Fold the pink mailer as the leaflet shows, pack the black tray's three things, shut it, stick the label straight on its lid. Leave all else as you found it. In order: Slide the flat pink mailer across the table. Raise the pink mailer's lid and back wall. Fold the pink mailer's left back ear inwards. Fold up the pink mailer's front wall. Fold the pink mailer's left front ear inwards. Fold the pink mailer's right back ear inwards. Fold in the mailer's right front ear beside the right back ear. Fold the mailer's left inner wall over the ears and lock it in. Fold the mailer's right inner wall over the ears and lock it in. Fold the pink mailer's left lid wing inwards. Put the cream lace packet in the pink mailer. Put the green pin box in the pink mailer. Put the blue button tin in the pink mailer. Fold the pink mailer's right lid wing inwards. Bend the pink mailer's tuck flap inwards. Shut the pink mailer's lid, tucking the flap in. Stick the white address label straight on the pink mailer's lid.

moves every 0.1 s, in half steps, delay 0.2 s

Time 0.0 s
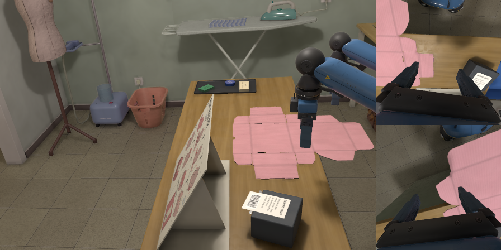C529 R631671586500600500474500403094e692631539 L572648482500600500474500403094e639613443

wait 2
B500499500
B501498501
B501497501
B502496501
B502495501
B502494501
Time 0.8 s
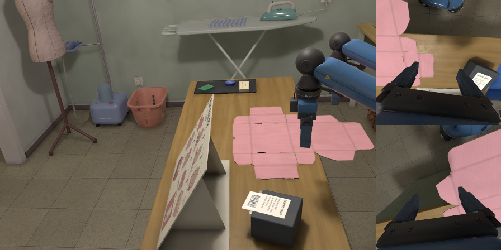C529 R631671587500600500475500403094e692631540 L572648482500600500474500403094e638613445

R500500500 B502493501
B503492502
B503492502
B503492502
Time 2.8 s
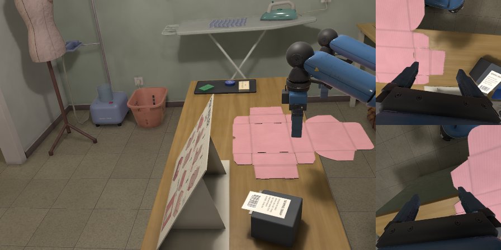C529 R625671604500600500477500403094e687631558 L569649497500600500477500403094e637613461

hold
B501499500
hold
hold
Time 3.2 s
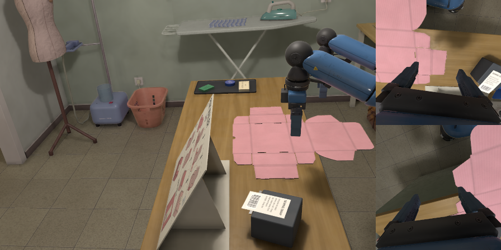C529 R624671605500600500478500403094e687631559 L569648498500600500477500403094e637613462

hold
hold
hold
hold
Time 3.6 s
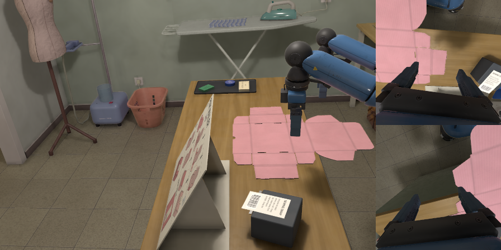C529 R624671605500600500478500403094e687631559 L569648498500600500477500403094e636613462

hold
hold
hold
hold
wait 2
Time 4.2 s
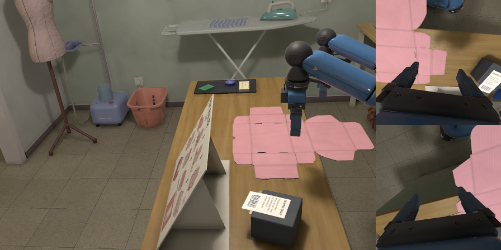C529 R624671605500600500478500403094e687631559 L569648498500600500477500403094e636613462

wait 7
R501498501500514500500 L507514501500498500460
R503498506500532500500 L514532506500496500460
R504498510500556500500 L526556508500492500460
R506496511500576500500 L534574511500490500500
R504496513500586500500 L540582514500490500500
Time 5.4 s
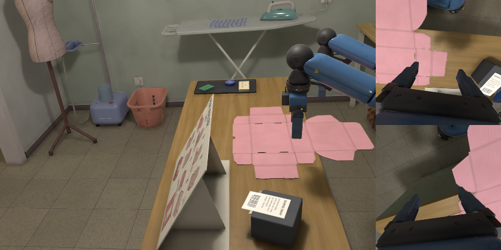C529 R625671606500600500461500408094e687631560 L571653499500600500480500402094e640616462

R504496516500592500500 L537580514500490500460
R507496516500594500500 L527562510500492500460
R506496514500594500500 L517540506501494501460
R506496514501594501500 L509518503501496501462
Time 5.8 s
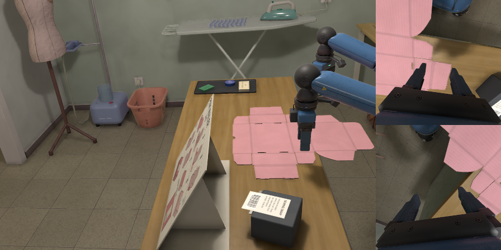C529 R626670609500600500412500452094e687630561 L579671502500600499487500401045e647621461

R506494514501594501500
R506494514500594500500
R504496516500594500500
R506498514500592500500
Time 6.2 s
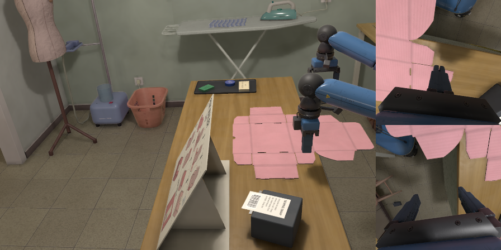C529 R627669612500600500402500522094e686630563 L580675503500600500490500401000e648622460

R506498511500582500500
R504496510500560500500
R503496506500536500500
R501498501500520500500
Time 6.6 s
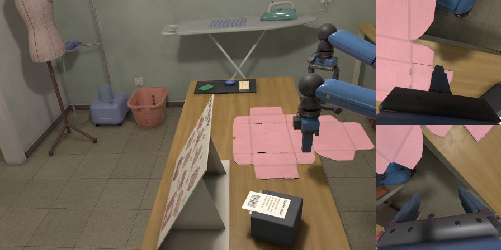C529 R628669615500600500436500577094e686629564 L580675503500600500490500401000e648622460

R501500501501510501500
hold
R500498500500500500500
hold
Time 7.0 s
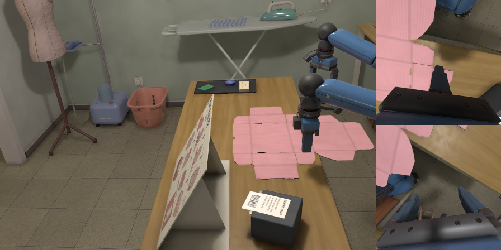C529 R628668616500600501447499585094e687629564 L580675503500600500490500401000e648622460

hold
R500500500
L503500500
B501499501
L504500499 B503498501
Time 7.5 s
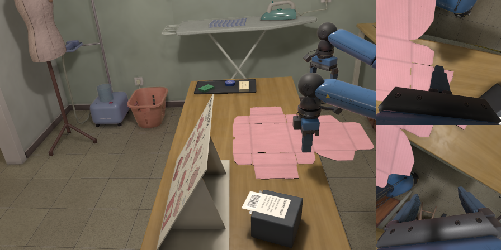C529 R628668616500600500447500585094e686629564 L581675503500600500490500401000e648622460

L507500499 B504498502
L510500499500502500500 B505498502
L510500496 B506497503
L511500494 B507496503
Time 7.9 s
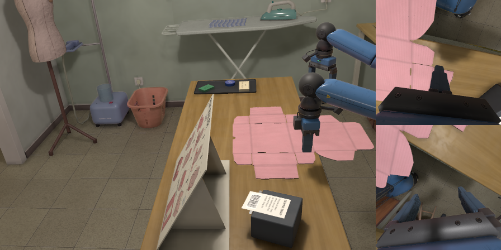C529 R626668616500600500447500584094e684629565 L581675503500600500490500401000e648623460

L516500496500502500500 B507496504
L517500497 B508496504
L516498496500502500500 B509496505
L517500494 B510495505
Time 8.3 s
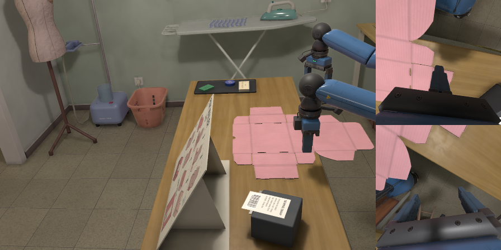C529 R622668618500600500446500584094e681629567 L581675503500600500489500401000e649625461

L520500494499502499500 B511494505
L521500493 B511494506
L523500494500502500500 B512494506
L524500493500504500500 B513493506
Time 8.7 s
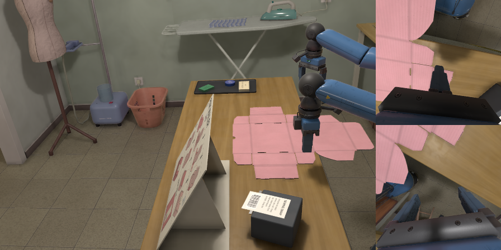C529 R615668619500600500444500583094e675629570 L581675502500600500490500401000e648627461

L525500491 B513493507
L525500491500502500500 B513493507
L525500491500502500500 B514493507
L527500493500504500500 B515492507
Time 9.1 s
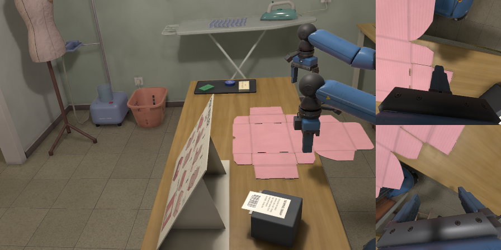C529 R608668621500600500442500582094e669629573 L581675502500600500490500401000e649630462

L527500493 B515492508
L527500493500502500500 B514492508
L528500491500502500500 B514493507
L528498491500504500500 B515493507
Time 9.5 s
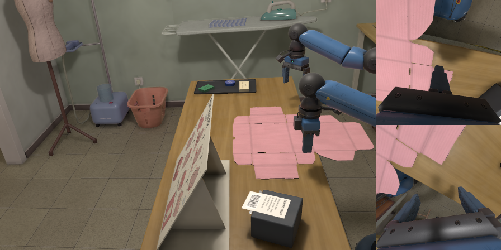C529 R599668624500600500441500580094e661629577 L581675502500600500490500401000e649632462

L530498490 B515492507
L527500490500502497500 B515492508
L525502491500504497500 B514492508
L525500494500504500500 B514493507
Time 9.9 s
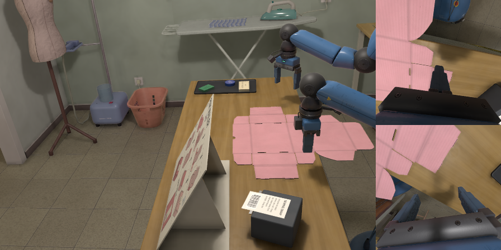C529 R590668625500600500439500579094e653629580 L581675502500600500490500401000e648634463

L527500493 B514493507
L525498491500502500500 B514493507
L525500491 B513493506
L523500494500502500500 B512494506
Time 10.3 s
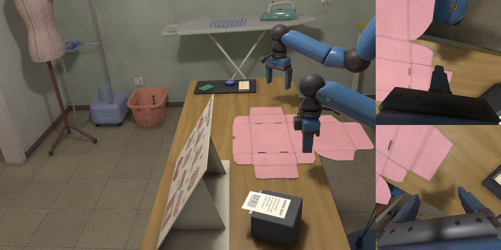C529 R581668627500600500437500578094e645629583 L581675502500600500490500401000e648636464

L523500494500504500500 B511494506
L521498493 B511494506
L520500494 B511494505
L517500494500502500500 B510495505
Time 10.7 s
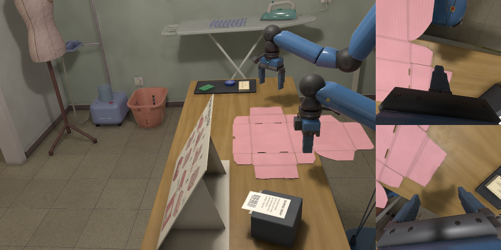C529 R574668628500600500436500577094e639629585 L581675502500600500490500401000e648637464

L516500496 B509495504
L516500496 B508496504
L514498494 B507497504
L513498496500502500500 B506497503
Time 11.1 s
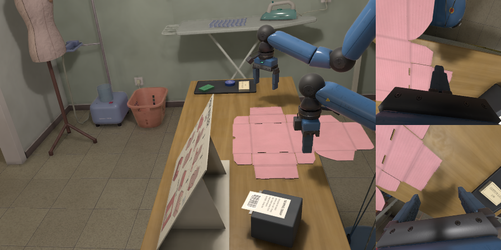C529 R569668629500600500435500576094e634629587 L580675502500600500490500400000e648638464

L511500497 B505497502
L508500497 B504498502
L506500497 B503498502
L504500499
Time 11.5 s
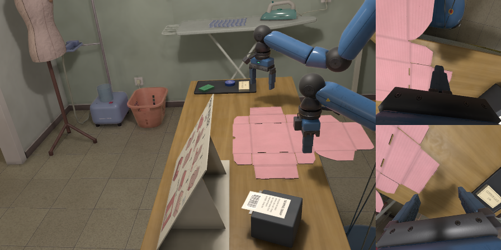C529 R565668629500600500434500575094e631629588 L581675502500600500490500401000e648638464

hold
hold
R503498497500498500460
R507502493500486500460 L500502500
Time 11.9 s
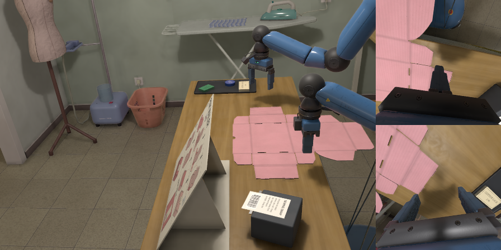C529 R565668630500600500434500575094e631629588 L581675502500600500490500400000e648638465

R510506487500470500460 L500506500
R520510477500446500500 L500510503
R529514467500426500500 L500512503
R535516462500416500460 L500512503
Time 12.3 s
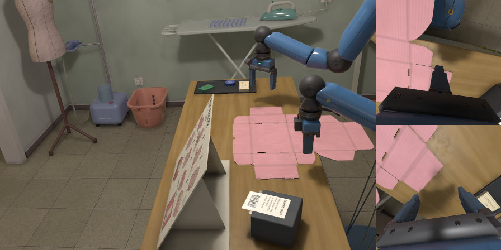C529 R567669627500600500418499557084e634631586 L581676502500600500490500400000e649638464

R536516460500410500460 L501514501
R536516460499406499460 L500514500
R535518462500408497460 L499514501500502500500
R535518462501408499500 L499510501
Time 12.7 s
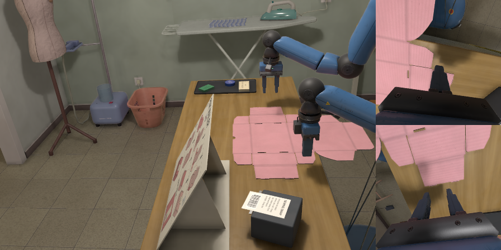C529 R575673618499600500400499493027e643635580 L581679502500600500490500400000e649638464

R535518462500408500500 L501506501
R536516460500408500500
R536516460499408499500 L500500500
R534516463499410499500
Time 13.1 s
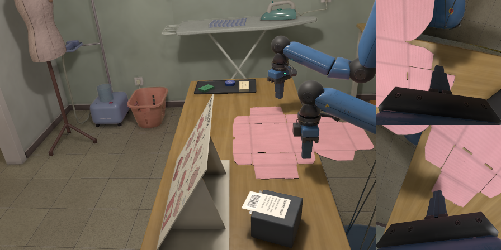C529 R583677610500600500429500430000e652637573 L581681503500600500489500401000e649638464

R531516466500418500500
R522512474500442500500
R514506486500464500500
R507502493500480500500
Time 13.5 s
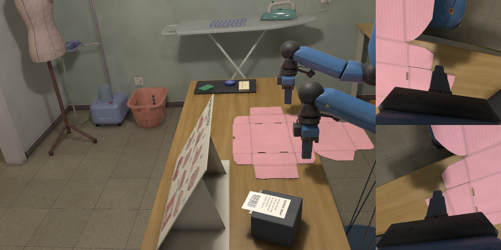C529 R590680603500600500476500403000e659638570 L581681503500600500489500401000e649638464

R503502497500490500500
R501500499
hold
hold
